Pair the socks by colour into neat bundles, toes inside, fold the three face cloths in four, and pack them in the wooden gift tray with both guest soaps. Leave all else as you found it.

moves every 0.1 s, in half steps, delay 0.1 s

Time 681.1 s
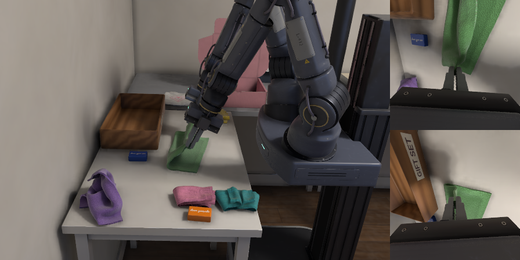C525 R498637555461592491592539499004e552512567 L498634503459591500591541500004e552511483

Re517510448
L502500500
R502500502500500502500 L500500502500500502500
hold
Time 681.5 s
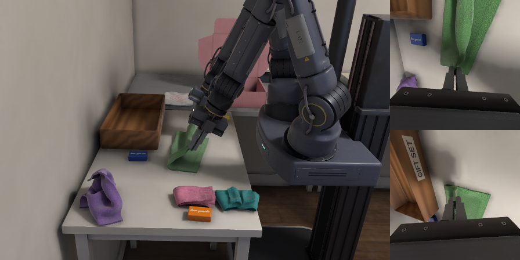C525 R499637555456590492590544498004e557514552 L500635503456590500590544500004e553511487

hold
hold
hold
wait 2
L502496502
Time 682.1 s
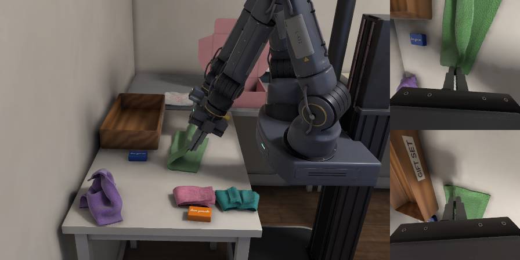C525 R499637555456589492590544498004e557514550 L500635503456590500590544500004e552511487

hold
hold
L500498500
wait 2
Re498498510 L500498500500498498500
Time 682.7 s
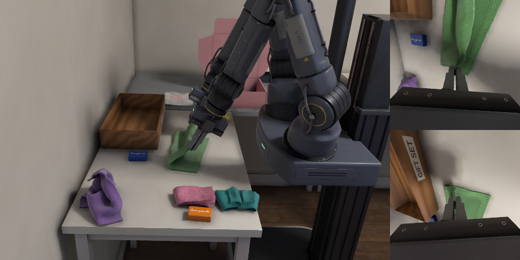C525 R499637555456589492590544498004e557514550 L500635503456590500590544500004e553511487

L496498499501498496500
R502500498502504502500 L489500496503494495500
R505500497503506505500e513508466 L485500495506492491500e484506478
R507502493503508507500 L483502494507490485500e471512449
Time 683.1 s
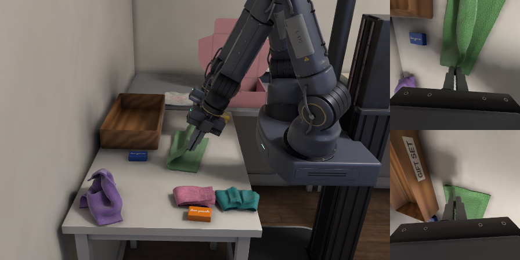C525 R499637555455589493589545497004e558514550 L498635503459591500591541503004e553511488

R509502496505508507500 L483504494509488484500
R509504496505510507500 L487506493509484484500
R511504496504510509500e527524446 L493506493511484486500
R513506495504510509500e529526445 L497508493511482486500
